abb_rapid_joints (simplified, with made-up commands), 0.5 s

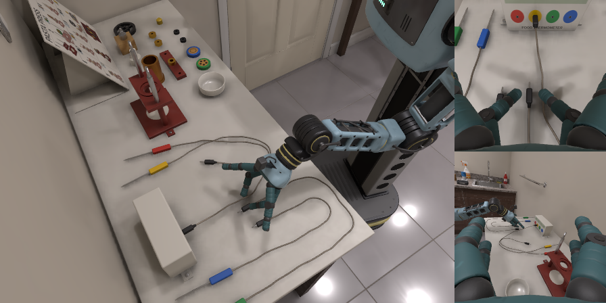R joints 43 38 -3 75 121 -92 18, 542 -240 347, 13 99 -7, 97 -11 20, 112, tips 19 -66 131, 19 66 131, -19 66 131, -19 -66 131. L joints 2 -4 1 112 -17 -65 105, 565 276 63, 74 22 -63, 29 -96 0, 112, tips 19 92 115, 19 -92 115, -19 -20 131, -19 20 131. Torso joints 735. Base. Camera 647 591 757, -8 -55 -83, -97 22 -5
T_ROB_R: MoveAbsJ [43.5,38.1,-3.3,74.8,120.6,-92.2,17.6], v10, fine, tool0;
T_ROB_R: g_MoveTo 111.7;
T_ROB_R: Set_thumb [18.6,-65.8,131.2];
T_ROB_R: Set_index [18.6,65.7,131.2];
T_ROB_R: Set_middle [-18.6,65.7,131.2];
T_ROB_R: Set_ring [-18.6,-65.7,131.2];
T_ROB_L: MoveAbsJ [2.5,-4.0,0.7,112.1,-16.8,-64.8,104.6], v10, fine, tool0;
T_ROB_L: g_MoveTo 111.7;
T_ROB_L: Set_thumb [18.6,92.2,115.1];
T_ROB_L: Set_index [18.6,-91.8,115.3];
T_ROB_L: Set_middle [-18.6,-19.9,130.7];
T_ROB_L: Set_ring [-18.6,20.1,130.8];
Set_torso [735.3];
Set_base [0.0,0.0,0.0];

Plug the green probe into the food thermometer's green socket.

T_ROB_R: MoveAbsJ [43.4,38.2,-3.3,74.9,120.6,-92.1,17.6], v10, fine, tool0;
T_ROB_L: MoveAbsJ [0.3,-4.3,0.7,111.8,-17.1,-62.6,105.1], v40, fine, tool0;
T_ROB_L: Set_thumb [18.6,92.1,114.6];
T_ROB_L: Set_index [18.6,-91.8,115.6];
T_ROB_L: Set_middle [-18.6,-20.0,130.5];
T_ROB_L: Set_ring [-18.6,20.5,130.3];
Set_base [0.2,0.1,0.0];
